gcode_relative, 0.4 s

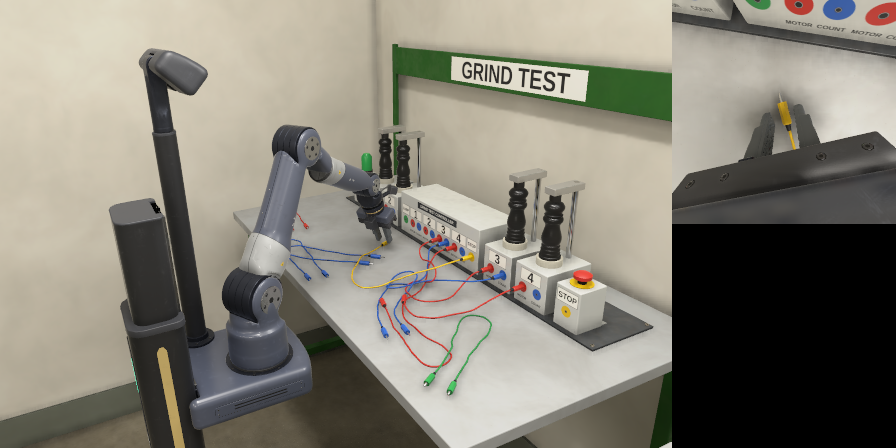R 569 274 879, 37 20 -91, 47 -89 0, 28. Base. Camera -241 -1162 1581, 38 85 -37, 90 -43 -5

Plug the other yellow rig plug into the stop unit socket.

G91 G1 X0.4 Y-0.1 Z-11.8
